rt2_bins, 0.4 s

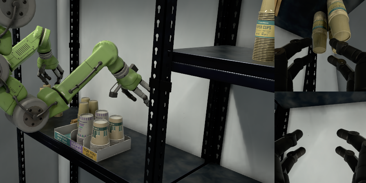R 567 -271 905, 71 -11 -69, 15 99 0, 60, tips 19 -38 147, 18 38 147, -18 38 147, -18 -38 147. L 564 287 868, 41 26 -88, -53 85 0, 30, tips 19 23 146, 18 -23 146, -18 -23 147, -18 22 147. Base. Camera -327 -954 1215, 76 60 -25, 63 -77 5

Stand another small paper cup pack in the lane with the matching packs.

0 128 128 128 128 128 128 133 128 128 128 128 128 128 128 128 128 128 128 128 146 138 120 105 163 137 196 128 128 128 128 128 128 128 128 127 128 129 128 128 128 128
